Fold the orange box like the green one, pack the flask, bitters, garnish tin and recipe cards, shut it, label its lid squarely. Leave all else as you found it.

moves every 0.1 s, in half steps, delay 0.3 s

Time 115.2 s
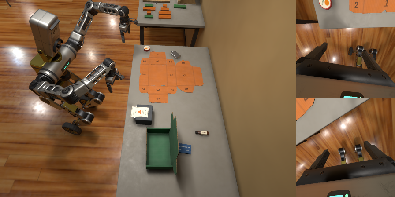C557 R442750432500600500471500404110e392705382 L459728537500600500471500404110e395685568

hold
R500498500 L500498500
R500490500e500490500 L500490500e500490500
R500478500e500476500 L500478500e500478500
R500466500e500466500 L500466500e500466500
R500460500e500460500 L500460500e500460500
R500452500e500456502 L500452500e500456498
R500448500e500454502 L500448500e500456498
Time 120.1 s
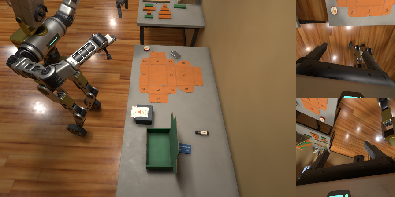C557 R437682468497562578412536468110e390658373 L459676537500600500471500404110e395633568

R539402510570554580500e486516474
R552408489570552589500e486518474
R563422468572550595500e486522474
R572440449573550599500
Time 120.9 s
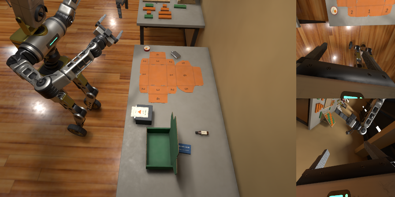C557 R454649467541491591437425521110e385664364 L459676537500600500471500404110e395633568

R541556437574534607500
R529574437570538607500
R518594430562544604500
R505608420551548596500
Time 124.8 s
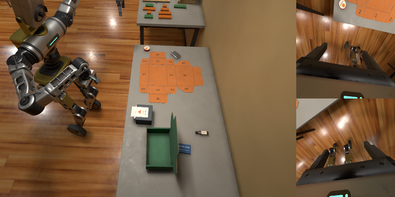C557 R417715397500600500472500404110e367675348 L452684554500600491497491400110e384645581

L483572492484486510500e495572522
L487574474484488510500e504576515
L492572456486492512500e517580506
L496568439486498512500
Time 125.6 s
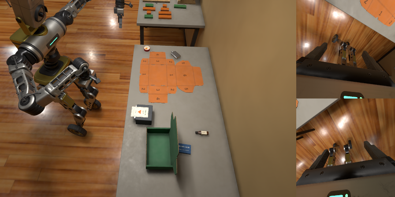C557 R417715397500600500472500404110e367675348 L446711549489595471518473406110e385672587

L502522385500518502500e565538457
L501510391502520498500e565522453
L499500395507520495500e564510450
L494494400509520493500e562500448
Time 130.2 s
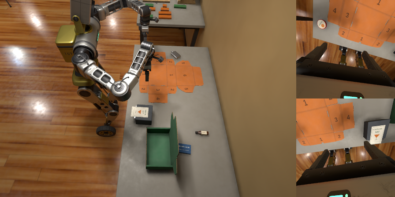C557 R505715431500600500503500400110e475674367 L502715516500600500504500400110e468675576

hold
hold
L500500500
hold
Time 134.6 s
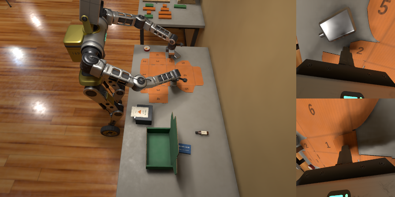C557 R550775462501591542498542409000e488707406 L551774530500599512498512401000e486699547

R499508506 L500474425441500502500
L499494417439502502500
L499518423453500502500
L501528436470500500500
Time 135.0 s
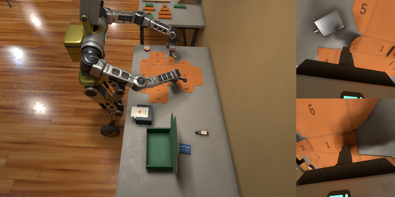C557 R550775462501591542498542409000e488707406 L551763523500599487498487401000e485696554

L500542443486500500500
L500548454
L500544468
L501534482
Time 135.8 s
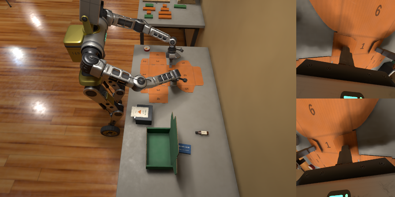C557 R550775462501591542498542409000e488707405 L550775501499591458498458409000e484706544

R498500502500500502500 L500498500
R495464495490500501500 L495462505510500501500
R490422486480500501500e515450464 L490420515520500501500e503452549
R483398475476498501500 L485400524524498499500
R474408468476498501500 L473410533524498499500
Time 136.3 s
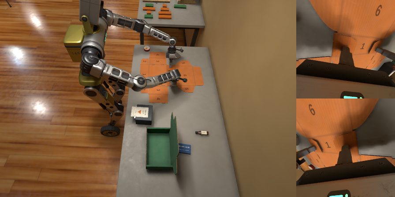C557 R550775462501591542498542409000e488707405 L550775501499591458498458409000e484706544

R448440452476500501500 L447442549524500499500
R420470434476500501500 L420472568524500501500
R402494424478500501500 L400494577522500501500
R395508425480500501500e463490416 L397506574520500501500
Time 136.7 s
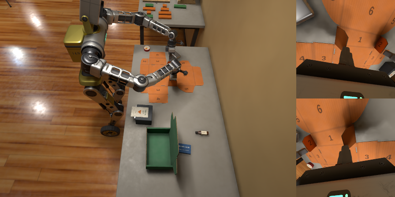C557 R545755457501597524499524403000e490695393 L546755507500597476499476403000e483694559

R392528434479500503500e463496432 L394528566520500501500
R392544447479500503500 L394546554520500501500
R393558457480498501500 L395558546520500501500
R398566464480498501500 L400566538520500503500
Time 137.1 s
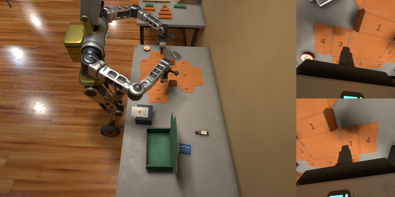C557 R524754441501600508498508400000e482693376 L525754523501600492499492400000e470692577

R417568474484500502500 L417568527516502502500e469514518
R442566484490500503500 L441566516510502501500e483514508
R471554494494500501500 L469554506506500501500
R489540505 L490540497
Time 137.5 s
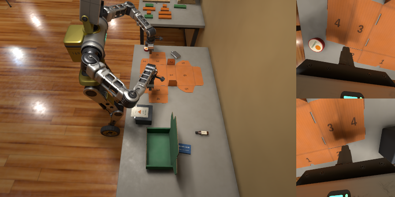C557 R504765433501600495499495400000e477697370 L505765531501600505499505400000e461694584

R498522512 L500522488
R500506514 L500508484
R502494514
R502482512502500500500
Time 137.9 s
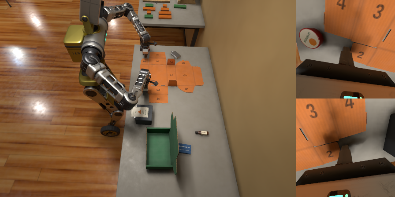C557 R496777432500599489499489401000e476703372 L497777533500599511499511401000e460698583

R503466510504500501500e506482497
R500456516508500499500e505478493
R502450531522500499500e495480481
R502450545538500499500e482484469
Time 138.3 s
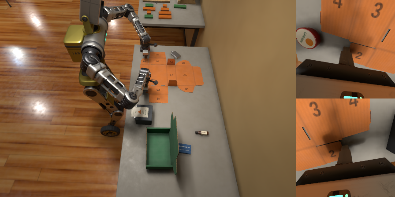C557 R496775434500599489499489401000e477701372 L497777532500599511499511401000e461699583

R501460563553500499500 L501504492
R500478575559498500500
R499506579554498502500
R502532573540500502500
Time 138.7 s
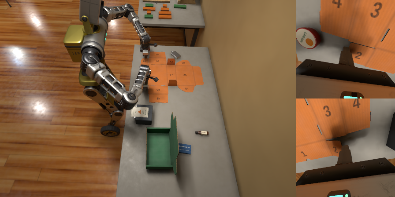C557 R496764440501600508498508400000e474698367 L497777532500599512499512401000e461699583

R503538565522500499500
R501544553508500499500
R501542536
R501536522
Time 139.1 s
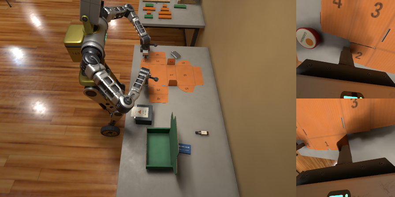C557 R496766456500591541499541409000e471705368 L497777532500599512499512401000e461699583

R500526512 L501502490
R499516506 L500498488
R500510502 L500488486
L500474484
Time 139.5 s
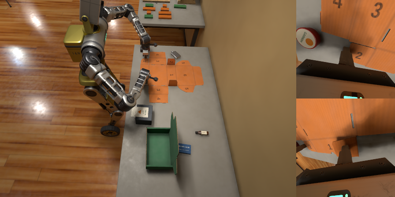C557 R497774462500591542499542409000e473709373 L497777532500599512499512401000e461699583

L501460478492500501500
L501452466484502500500
R499508504 L500450454466502499500
L500454441449502501500
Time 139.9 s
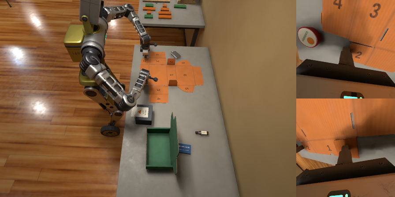C557 R496775463500591542499542409000e472710373 L497775531500599513499513401000e461698583

L500472427439502500500
L501494419439500500500
R499508504 L502514428454500500500
L501528434470500500500
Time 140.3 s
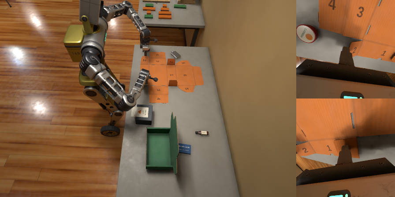C557 R497775463501591542499542409000e473710373 L497763523500599487499487401000e456694588

L500542441484500500500
L500546454e524526473
L500542470
L502532482
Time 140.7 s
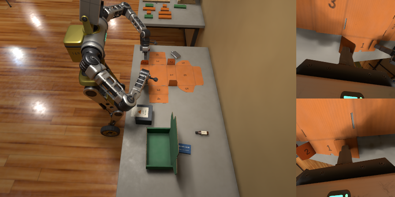C557 R497775463501591542499542409000e473710373 L497767507500591459499459409000e456700585

L501520492
hold
hold
R501462494490500501500 L501460508512500502500
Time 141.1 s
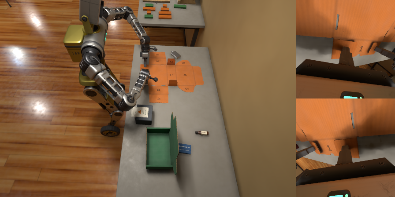C557 R497775463501591542499542409000e473710373 L497775502500591458499458409000e458703582

R502418486480498499500e532454504 L502416516522500501500
R508398485476490497500e543438512 L509398525526500500500
R514410488474476496500 L515410534526500500500
R530442502479450493500 L539442554524500499500
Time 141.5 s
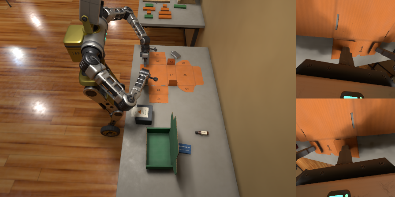C557 R497770462500593537499537407000e476706374 L497769503499593463499463407000e460700583

R544476514483426490500 L563472571522500501500
R553496524485410490500 L575492583522498501500
R559502526488400488500 L577498585522500501500
R561504527488396486500 L573504587520500499500e515484492
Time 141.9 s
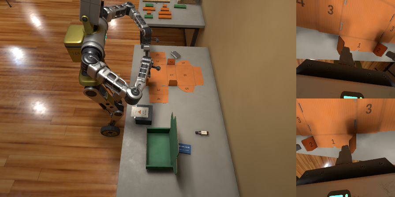C557 R500754461498597523519523404000e483697378 L501754510500598479499479402000e463693583

R561504527488396486500 L564510588520500499500e513488492
R563504527488396486500 L546524591518500499500e500498500
R559504526488404488500 L527540595516500500500e491502507
R536502517493438493500 L510552598516500500500
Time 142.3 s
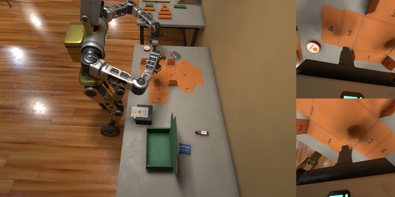C557 R512754466495599510578510439000e490693393 L517753528500600494499494400000e466690581

R513500506 L503550593514500500500
R502500498500496498500 L500532559508500499500
L499512520
L500502502
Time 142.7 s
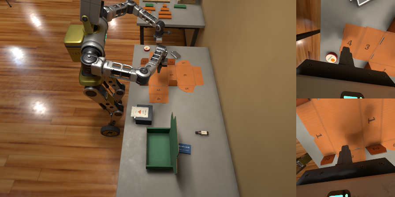C557 R524755471499600500600501499000e494690406 L524762551499600508499508400000e464691583

hold
hold
R500540500500500500540 L501516520500500500540
R500580500500500500540 L501534538500500500540
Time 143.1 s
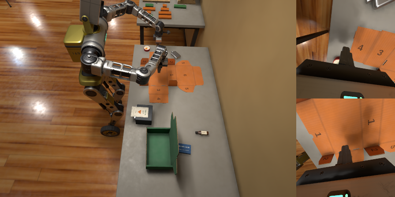C557 R524755471500600500600500500000e494690406 L524765556500599510499510401000e463691583

R498596500500500500540 L498548530500500500540
R500586500500500500540e490538517 L499548506500500498522
R500570500500500500530e492528517 L501536494
R500552500 L501524494
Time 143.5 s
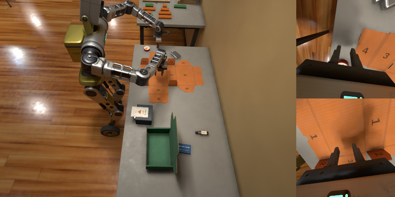C557 R524766471500600500600500500052e493694407 L524770561500599510499510401040e462692584

R500528500 L499512490
L500506484
L502496484
L502488484496500501500
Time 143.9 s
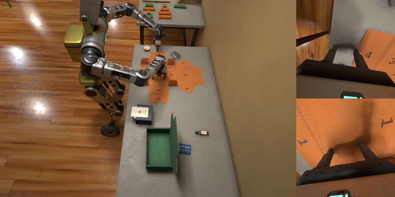C557 R524777471500600500600500500081e491700411 L524777560501599510499510401053e463696582

L504482484482500501500
L502482482464502501500
L503486478447502501500
L504486474439502502500
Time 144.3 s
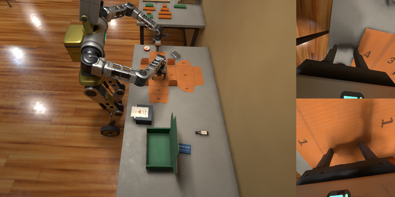C557 R524777471500600500600500500081e491700410 L524774559500600507500507400051e462695583

L502486470439502500500
L503486464448500499500e492512503
L503492450460500500500e501510496
L503494434469502502500
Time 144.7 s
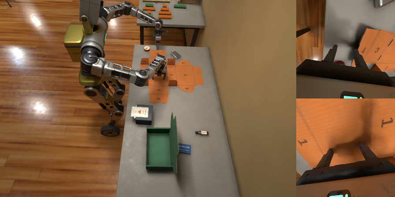C557 R524777471500600500600500500081e491700410 L524771557500595469499469405051e457696586

L503496424476502501500
L502488428476500501500
L502476430474500500500
L501466417470502500500
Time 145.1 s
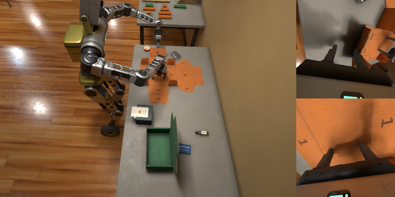C557 R524777471500600500600500500081e491700410 L524769545500585447499447415051e457699585

L502466430476500501500
L502470432482500501500
L502482432490500501500
L502492432e516500490
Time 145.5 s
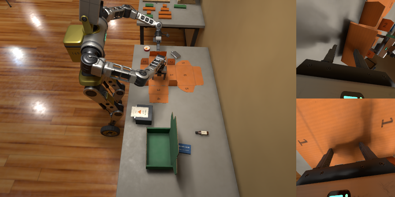C557 R524777471500600500600500500081e491700411 L524763532500575434499434425052e457701584

L501500434504502501500
L501506437512502502500
L501514448522500501500
L502520460530500500500
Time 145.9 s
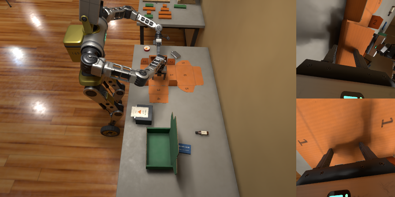C557 R524777471500600500600500500081e491700411 L524759518500571429500429429053e459702583

L501526476538500499500
L502530488546500500500
L503532496548500501500
L502524500544500500500
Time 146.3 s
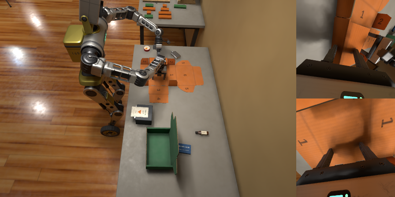C557 R524777471500600500600500500081e491700411 L524761507500582443499443418053e465700579

L503484506528500500500e527472484
L504440513512500502500e509462505
L505418521506500501500e500458516
L503416523506500501500e498458516
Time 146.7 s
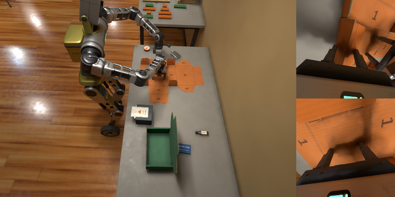C557 R524777471500600500600500500081e491700411 L523766506500596472499472404053e473697572

L503418523510500501500e500456512
L503424525512500502500
L502454516508500501500
L503484506
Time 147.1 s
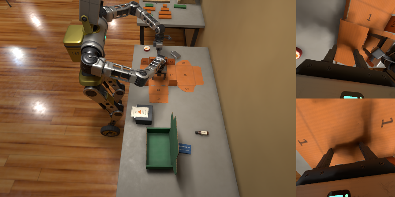C557 R524777471500600500600500500081e491700411 L524746511500598479500479402053e474686575

hold
hold
hold
hold
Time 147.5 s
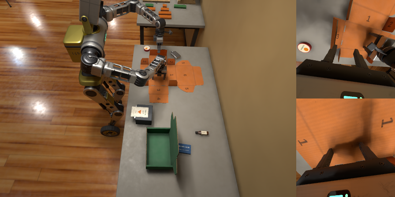C557 R524777471500600500600500500081e491700410 L524740513500598482500482402053e474683575

L504506501
hold
L504506501
hold
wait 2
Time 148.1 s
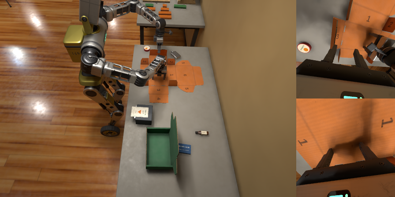C557 R524777471500600500600500500081e491700410 L524740513500598482500482402053e474683575

L504516474499540492528
R496518497 L504528446500578486500
R485484490 L503534432500594484500
R473442480 L503532434499594482500e528512459
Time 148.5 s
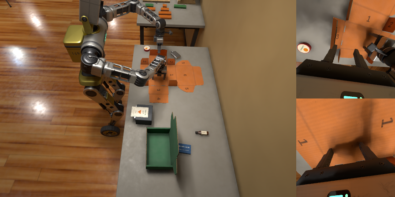C557 R524777471500600500600500500081e491700410 L524741511500598482488482402053e475684574

R471406476 L499530435497594481500e524512461
R467400475 L499528435497592481500e524514457
R456422470501500496500 L501534436499592482500e523516455
R439448463501500494500 L501536437499588482500e521518452
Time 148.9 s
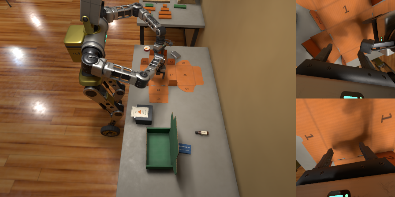C557 R519766467500600500600500500082e492695403 L524748497500598481427487433081e481687565

R421468457499500492500 L498542441498570486500e517522454
R415484456499500490500 L499554447499550490500e515526452
R427508461499500490500 L500566454499526494500
R446530470499500492500 L500572458
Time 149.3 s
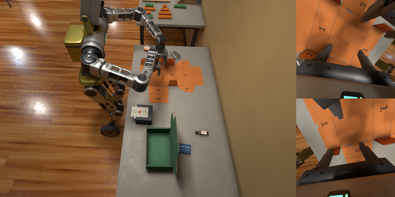C557 R509754461504600501600496500082e491689393 L524755485500598480401497484081e485690557

R472558484 L501572466
R493576495 L500568472500500500500
R502564500 L500558484
R504540501 L501544494
